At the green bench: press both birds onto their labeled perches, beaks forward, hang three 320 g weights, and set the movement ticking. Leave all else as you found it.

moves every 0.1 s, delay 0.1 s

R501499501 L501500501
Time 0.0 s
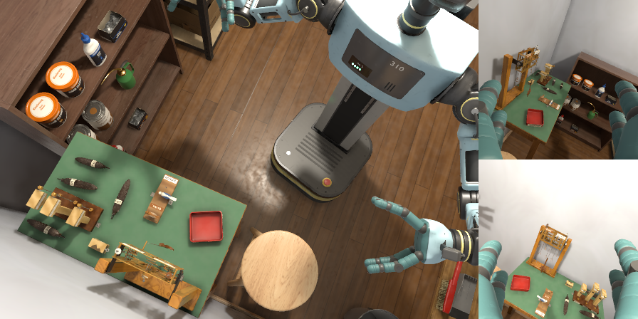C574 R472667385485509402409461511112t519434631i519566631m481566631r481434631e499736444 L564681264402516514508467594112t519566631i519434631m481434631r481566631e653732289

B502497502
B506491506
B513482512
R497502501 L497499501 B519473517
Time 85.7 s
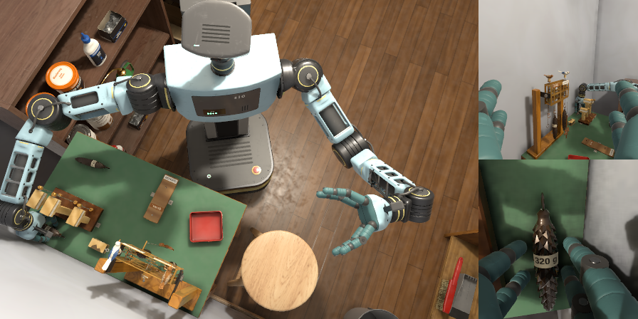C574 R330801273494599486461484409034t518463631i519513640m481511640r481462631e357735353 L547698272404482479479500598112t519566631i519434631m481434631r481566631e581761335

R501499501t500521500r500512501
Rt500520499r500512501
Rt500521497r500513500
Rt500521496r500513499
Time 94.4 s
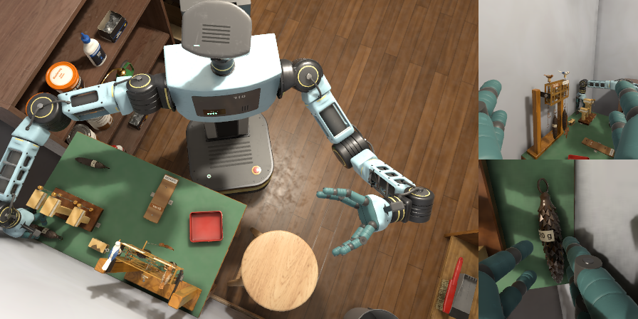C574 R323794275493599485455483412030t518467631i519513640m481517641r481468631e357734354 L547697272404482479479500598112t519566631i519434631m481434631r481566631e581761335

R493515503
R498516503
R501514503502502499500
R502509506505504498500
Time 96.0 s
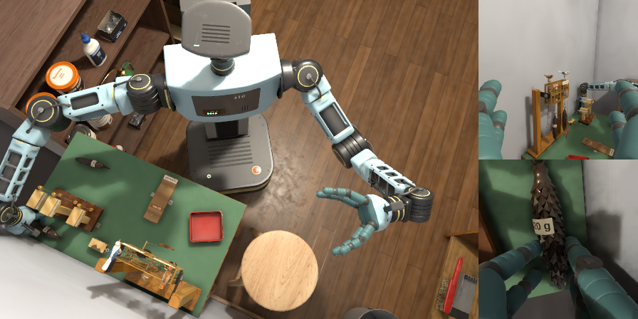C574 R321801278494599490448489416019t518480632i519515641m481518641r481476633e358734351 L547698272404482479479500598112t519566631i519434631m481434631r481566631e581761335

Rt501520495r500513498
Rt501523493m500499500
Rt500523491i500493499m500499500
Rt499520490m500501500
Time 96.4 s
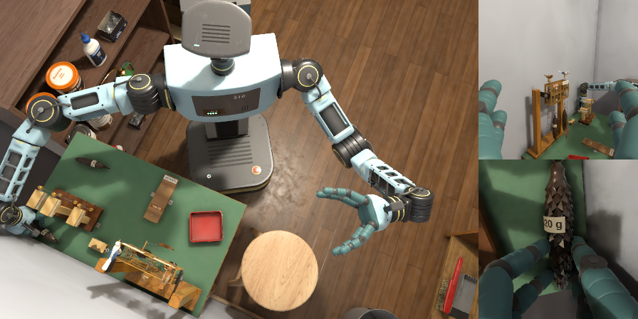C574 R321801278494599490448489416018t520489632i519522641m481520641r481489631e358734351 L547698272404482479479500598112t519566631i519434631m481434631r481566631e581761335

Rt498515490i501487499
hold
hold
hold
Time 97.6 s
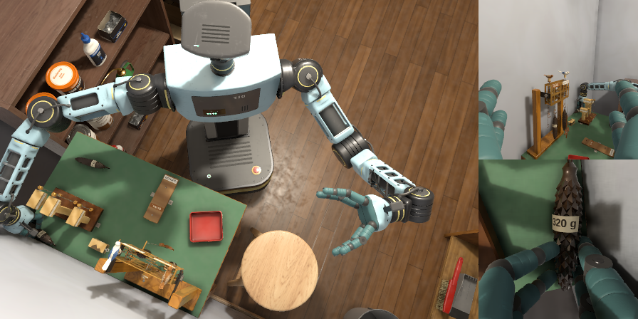C574 R319801279495599491445490417017t518494627i519527641m481524641r481490631e358734351 L547698272404482479479500598112t519566631i519434631m481434631r481566631e581761335

R488498509498503500500
R489498510498503500500
R491498511497503501500
R494498512496502502500
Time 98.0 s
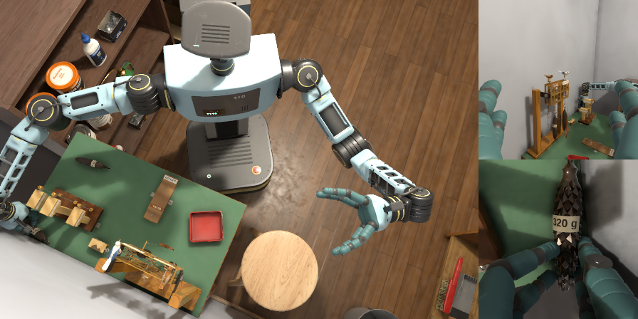C574 R315801282495599489442488419017t518495627i519527641m481524641r481490631e357735353 L547698272404482479479500598112t519566631i519434631m481434631r481566631e581761335

R496498512494502502500t501488505e498509522
R496498513494502502500t501480507e498511524
Rt501474507e500511516
Rt501480504
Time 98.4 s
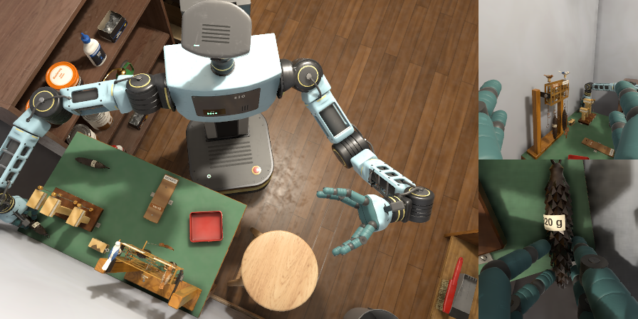C574 R313801286492598483441481422024t519477634i519517641m481522641r481489631e356738361 L547698272404482479479500598112t519566631i519434631m481434631r481566631e581761335

Rt500502500r500503500
R501499501500500501500t499514497r500504499
hold
Rr500501499
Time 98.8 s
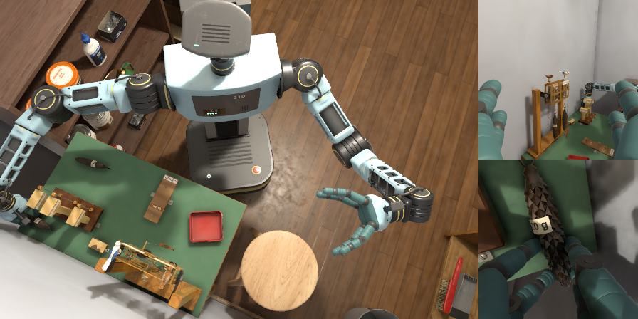C574 R313801286491598483441481422021t519479633i519515641m481522641r481490631e356739361 L547698272404482479479500598112t519566631i519434631m481434631r481566631e581761335

Ri500495499m500498500r500501499
Rt500493500i500502500m500508500r500492500
Rt500490498i500508500r500492499
Rt500489496i500508500m500508500r500492498
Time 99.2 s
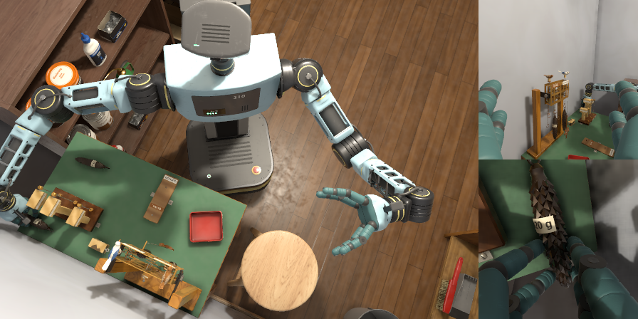C574 R313801286491598483441481422027t518475633i519518641m481527641r481486631e356739361 L547698272404482479479500598112t519566631i519434631m481434631r481566631e581761335

Rt500498498i500508500m500508499r500494500
Rt500505500i500508499m500508499r500497501
Rt500507501i500508499m500508499r500499501
Ri500508499m500508499
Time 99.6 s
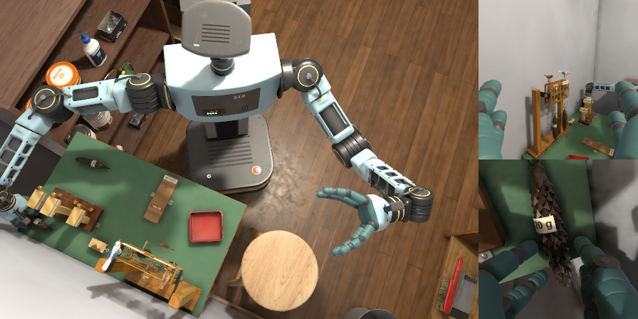C574 R313801286491598482441481422037t518475631i519527640m481535641r481481631e356739361 L547698272404482479479500598112t519566631i519434631m481434631r481566631e581761335

Ri500508498m500508499r500501500
Rt500501500i500508498m500508498
Ri500508498m500508498
Ri500507498m500508498
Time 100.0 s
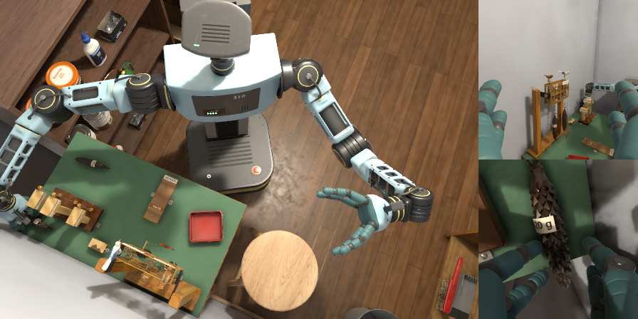C574 R313801286491598482441481422043t518477631i519536638m481544640r481482631e356739361 L547698272404482479479500598112t519566631i519434631m481434631r481566631e581761335

Ri500504498m500508497
Ri500500498m500508497
Ri500497498m500507497
Ri500495499m500501498
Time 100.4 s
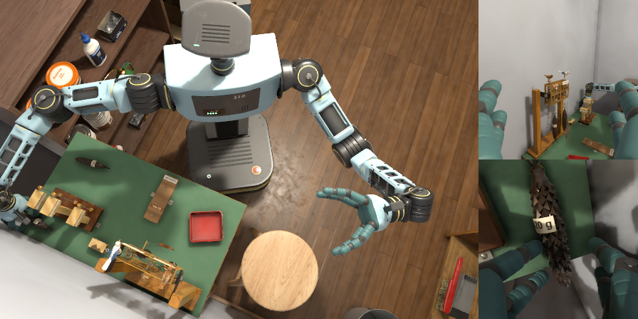C574 R313801286491598482441481422045t518477631i519538636m481553636r481482631e356739361 L547698272404482479479500598112t519566631i519434631m481434631r481566631e581761335

Ri500494498m500497499
Ri500494498m500494500
R500500501i500494498m500493500
Ri500494498m500492500
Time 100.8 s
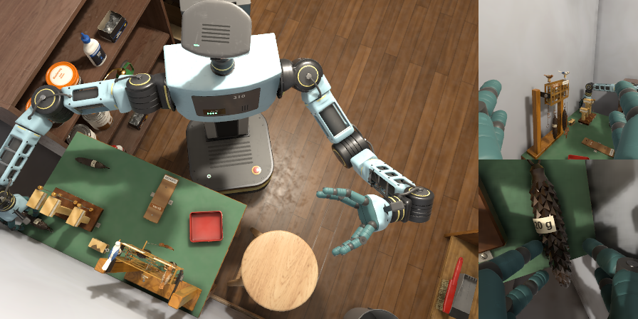C574 R313801286491598482441481422038t518477631i519531634m481548636r481482631e356739361 L547698272404482479479500598112t519566631i519434631m481434631r481566631e581761335

Ri500494497m500492500
R501499501i500494497m500493499
Ri500496498m500493499
Rm500494499
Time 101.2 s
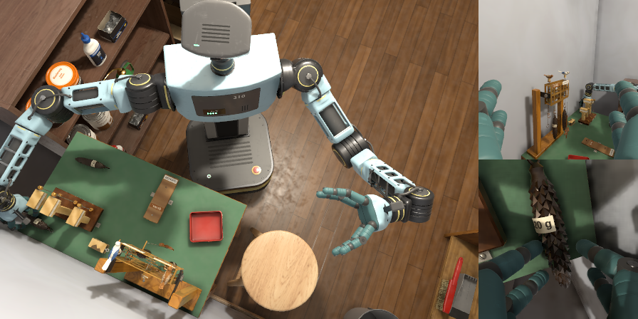C574 R313801286491598482441481422032t518477631i519525631m481540635r481482631e356739361 L547698272404482479479500598112t519566631i519434631m481434631r481566631e581761335

R501500501m500493498
R501502501501500501500m500494498
R501503501m500494498
Rm500494498
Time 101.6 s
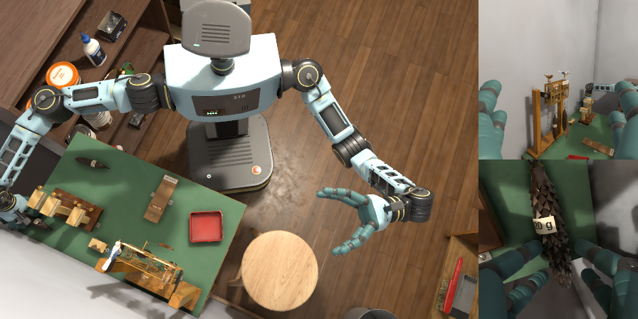C574 R313802286490598483441481422031t518477631i519524631m481532633r481482631e356739361 L547698272404482479479500598112t519566631i519434631m481434631r481566631e581761335

Rm500495498
hold
Rt501500500
hold
Ri500491501m500489501r500509500
Rt500513500m500490501
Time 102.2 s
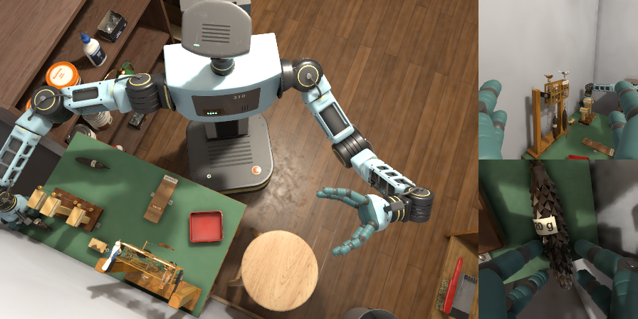C574 R313802286490598483441481422031t519478631i519524631m481527631r481482631e356739361 L547698272404482479479500598112t519566631i519434631m481434631r481566631e581761335

Rt499517500i500491501m500490501r500509500
Ri500489499m500489500
Ri500488499m500489500r500506500
R500500500i500486498m500487498r500507500
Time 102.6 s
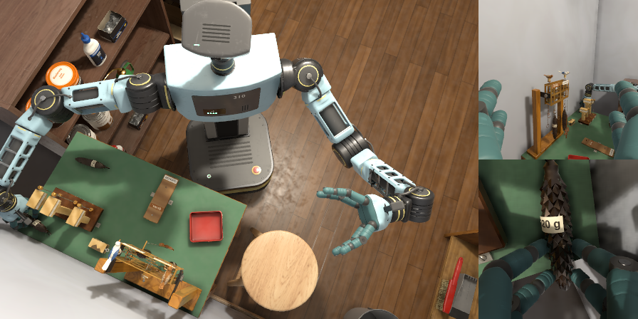C574 R313802286490598483441481421019t519485634i519521634m481521634r481490632e356739361 L547698272404482479479500598112t519566631i519434631m481434631r481566631e581761335

Ri500486497r500509499
Rr500511497
Rr500512495
Rr500510495
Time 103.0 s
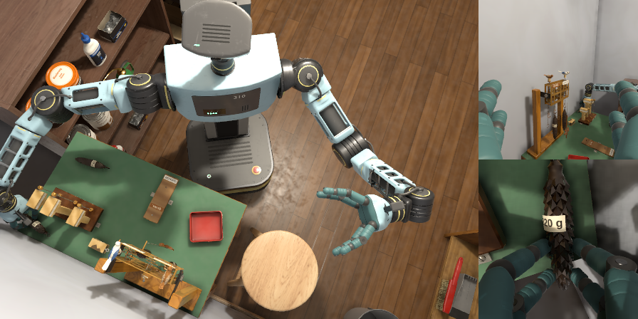C574 R313802286490598483441481422019t519486634i519521635m481520635r481491633e356739361 L547698272404482479479500598112t519566631i519434631m481434631r481566631e581761335

hold
hold
R500496502
R500492502
R500488501
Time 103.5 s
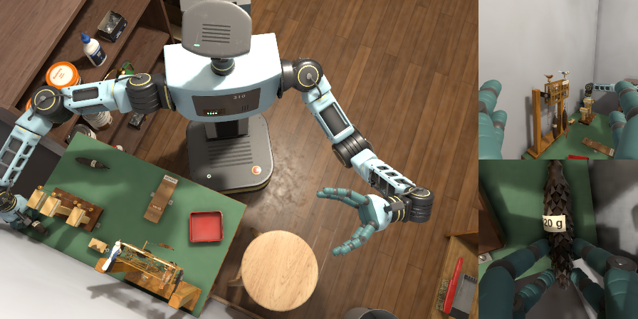C574 R313801286490598484441481421019t518485634i519521635m481521635r481491632e356739361 L547698272404482479479500598112t519566631i519434631m481434631r481566631e581761335

R501486501
R501485501
R501484501
R501488501
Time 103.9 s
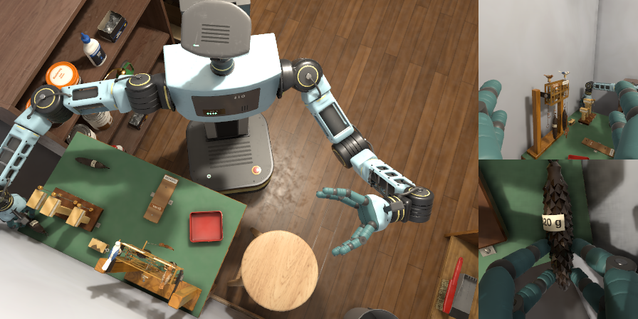C574 R313797286490598484441481421019t518485634i519521635m481520635r481491632e356739361 L547698272404482479479500598112t519566631i519434631m481434631r481566631e581761335

hold
hold
hold
R501482502499500500500
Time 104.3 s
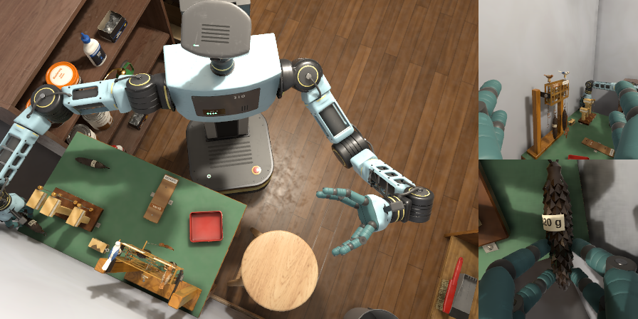C574 R313796286490598484441481422019t518485634i519521635m481520635r481491632e356738362 L547698272404482479479500598112t519566631i519434631m481434631r481566631e581761335

R500465502
R499453503498500501500
R500449503
R501447504499501501500
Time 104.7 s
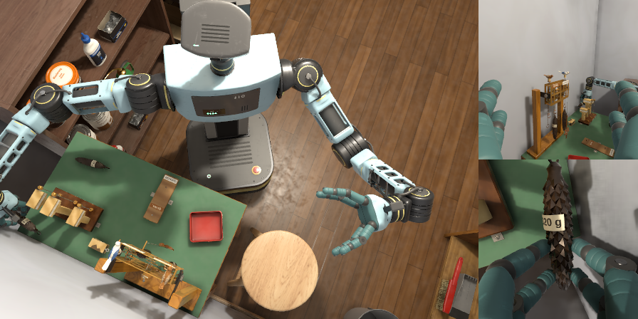C574 R312783286489598482441479422019t518485634i519520635m481520635r481491632e356738362 L547698272404482479479500598112t519566631i519434631m481434631r481566631e581761335

R503444504
R506441504499502501500
R511440504499503500500
R522446503501506499500
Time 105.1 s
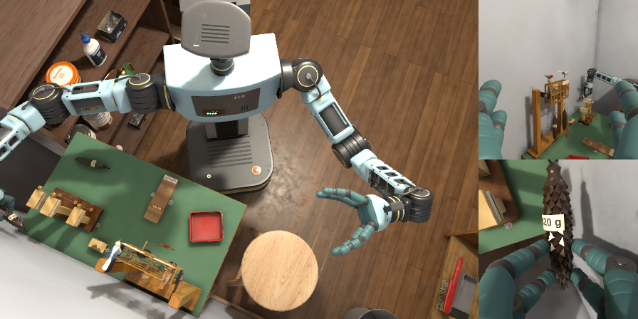C574 R314761288488598481439478424019t518485634i519520635m481520635r481491632e356735361 L547698272404482479479500598112t519566631i519434631m481434631r481566631e581761335

R535456500504509497500
R549471495505512496500
R558482490505515495500
R563492488503517496500
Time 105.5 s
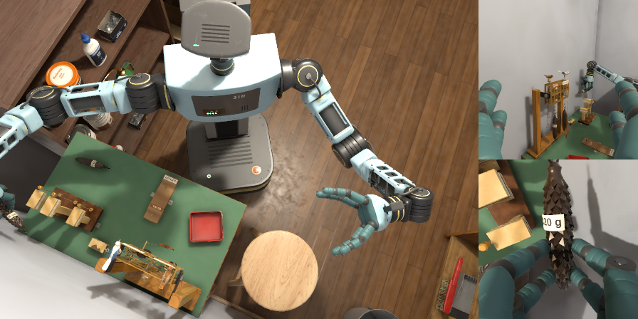C574 R328752286490599487430484431019t518485634i519520635m481520635r481491632e356733358 L547698272404482479479500598112t519566631i519434631m481434631r481566631e581761335

R565497487501518496500
R566502489499519497500
R566506492499520498500
R565513496499521498500
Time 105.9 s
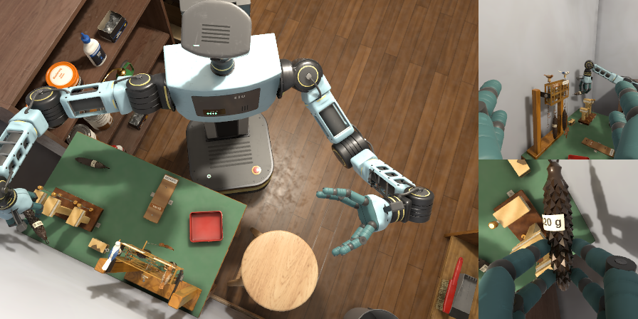C574 R350752282489599490416486448019t518485634i519520635m481520635r481491632e357732356 L547698272404482479479500598112t519566631i519434631m481434631r481566631e581761335

R563521500500521498500
R559528505501522498500
R556534510502522499500
R552537515503522499500
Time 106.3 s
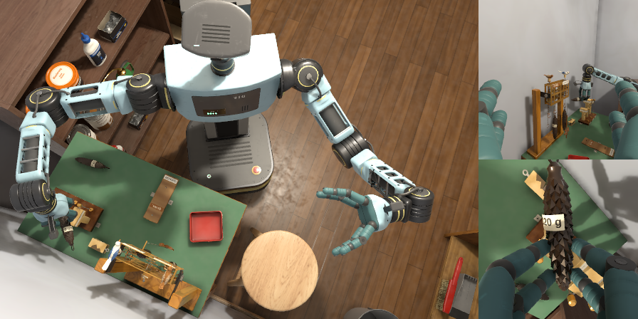C574 R370761283488599494405486472019t518485634i519520635m481520635r481491632e357732356 L547698272404482479479500598112t519566631i519434631m481434631r481566631e581761335

R550539519503521498500e500506498 Le500500500
R547540525503521497500
R544540529502521497500
R540540535501521495500
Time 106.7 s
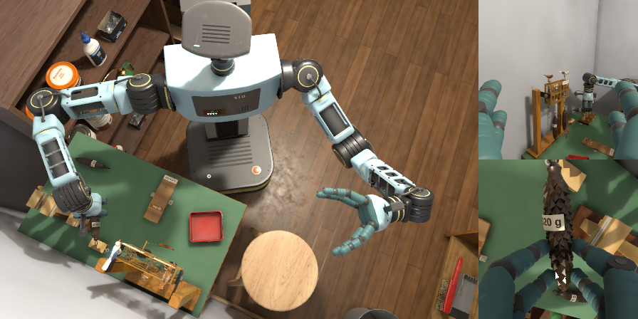C574 R386775290488599500401488496019t518485634i519520635m481520635r481491632e357734357 L547698272404482479479500598112t519566631i519434631m481434631r481566631e581761335

R535539537499520494500
R524539529498515494500
R513540518498509496500
R506540508499504497500
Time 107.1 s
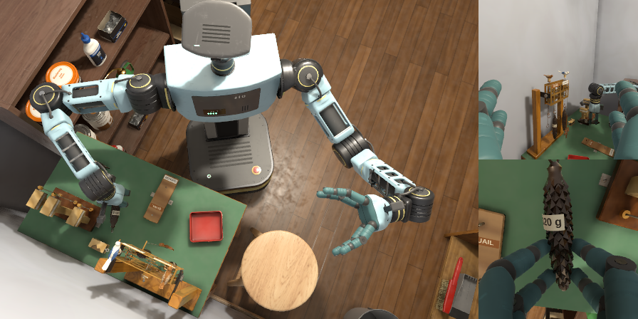C574 R396792300494600500401494515019t518485634i519521635m481520635r481491632e356737363 L547697272404482479479500598112t519566631i519434631m481434631r481566631e581761335

R503537504
R501527502
R500517502
hold
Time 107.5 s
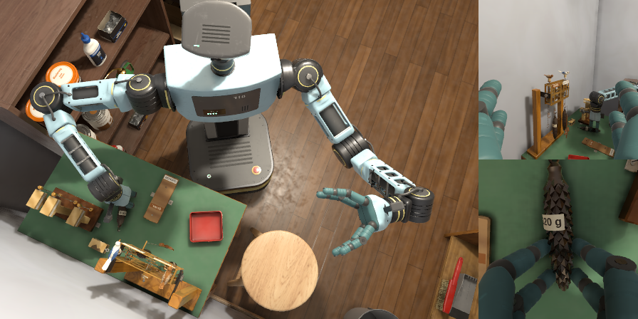C574 R396801301495600501401495516019t518485634i519521635m481520635r481491632e356737364 L547698272404482479479500598112t519566631i519434631m481434631r481566631e581761335

hold
hold
hold
R500500500t500509497r500501499
Rt500501500i500495499m500496499r500493501
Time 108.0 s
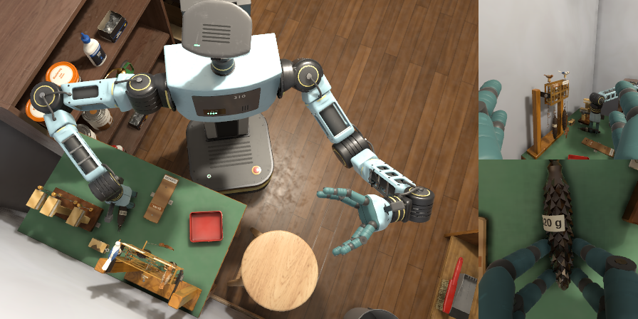C574 R396801301495600500401495516019t518486634i519521635m481520635r481490632e356737364 L547698272404482479479500598112t519566631i519434631m481434631r481566631e581761335

Rt500481503i500514502m500515502r500475504
R501500501t500460501i500535500m500536500r500457502
Rt500453496i500544496m500545496r500452497
Ri500535494r500464494
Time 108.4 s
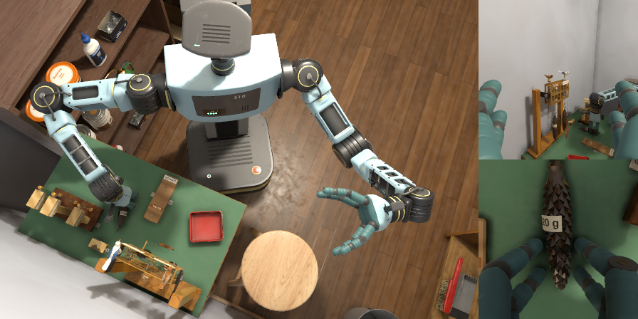C574 R396801301495600500401495516063t518459637i519539637m481539637r481462637e356737364 L547698272404482479479500598112t519566631i519434631m481434631r481566631e581761335

Rt500483495i500520495m500520495r500480495
R500499501
Rr500496499
R500497501t500505500i500495500m500495500r500505500e501503499
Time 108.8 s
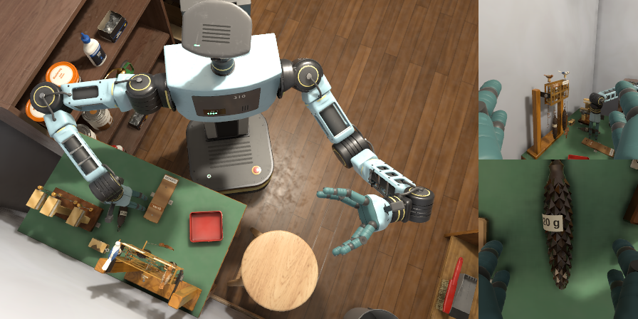C574 R396801301495600500401495516112t518434631i519565631m481565631r481435631e356737364 L547698272404482479479500598112t519566631i519434631m481434631r481566631e581761335

R500485498t500512500i500488500m500488500r500512500e500503499
R499473494500499500500t500512500
R496470481500498499500t500511499i500490499m500490499r500510499
R494475468500496497500t500511499i500490499m500490499r500510499
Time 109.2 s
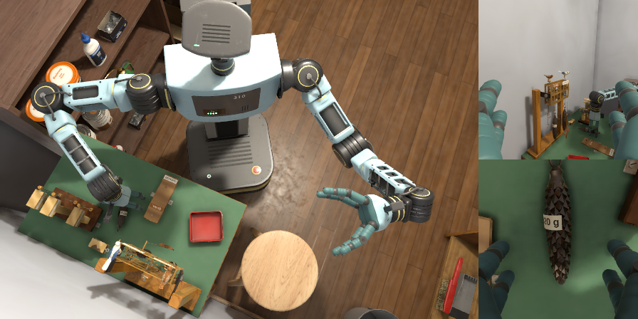C574 R396796299495600500401495515093t518446631i519555632m481555632r481445632e356738362 L547698272404482479479500598112t519566631i519434631m481434631r481566631e581761335

R493481458500495496500t500512500i500489500m500489500r500511500
R493485457499495496500t500513500i500488500m500488500r500512500
R495489470499496498500t500513500i500488500m500488500r500512500
Rt500512500i500489500m500488500r500512500
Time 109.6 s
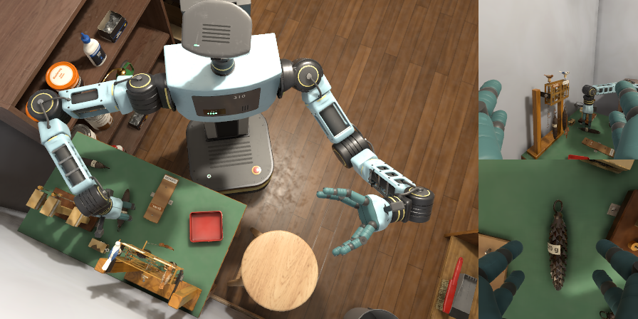C574 R394789285500600500400500510067t518460631i519543631m481543631r481457631e358733352 L547698272404482479478500598112t519566631i519434631m481434631r481566631e581761336

Rt500512500i500488500m500488500r500512500
R500499501499500500500t500505500i500488500m500488500r500512500
Rt500504500i500495500m500495500r500505500
Rt500502500i500495500m500495500r500505500
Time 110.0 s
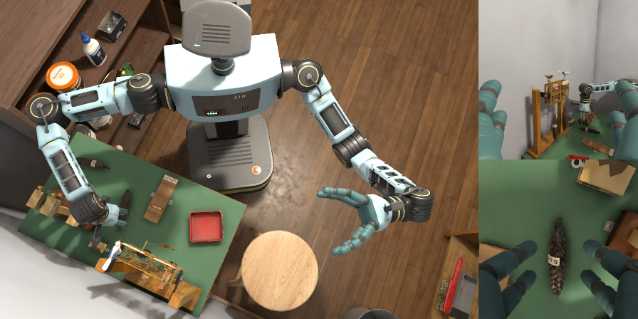C574 R393788283500600500400500509042t518472631i519530631m481530631r481470631e358733352 L547698272404482479479500598112t519566631i519434631m481434631r481566631e581761336

R500502501t500505499i500494498m500494498r500506498
R501512506500502500500t500501500i500497500m500497500r500503500
R502523512500504500500t500506499i500490498m500490498r500510498
R502529514500504500500t500499501i500500501m500501501r500499501
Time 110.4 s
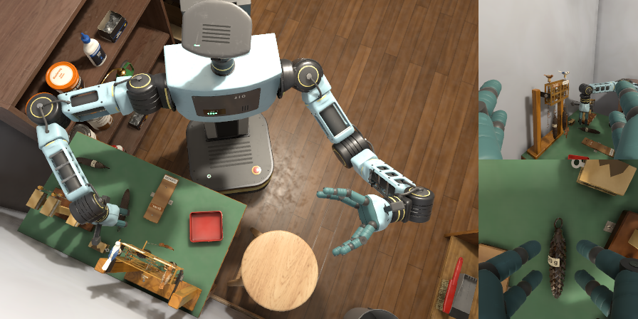C574 R393791284500600500400500510034t518475631i519525631m481525631r481475631e357734353 L547698272404482479479500598112t519566631i519434631m481434631r481566631e581761335

R502529513
R501524508i500504501m500504501
R501518504
R501511502r500499500
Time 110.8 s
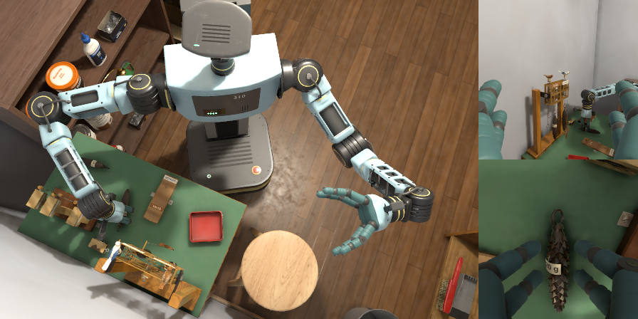C574 R394801288500600500401500513034t518475631i519525631m481525631r481475631e357735354 L547698272404482479479500598112t519566631i519434631m481434631r481566631e581761335

R501506501
hold
hold
hold
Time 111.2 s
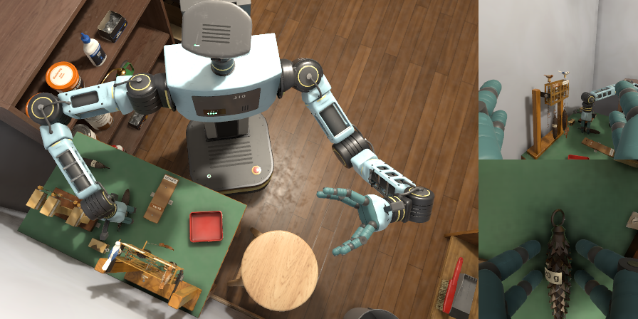C574 R394803288500600500401500513035t518474631i519526631m481526631r481474631e357735354 L547698272404482479479500598112t519566631i519434631m481434631r481566631e581761335

Rt500506500i500495500m500495500r500505500
hold
Rt500506500i500495500m500495500r500505500
Rt500506500i500495500m500495500r500505500
Rt500506500i500495500m500495500r500505500
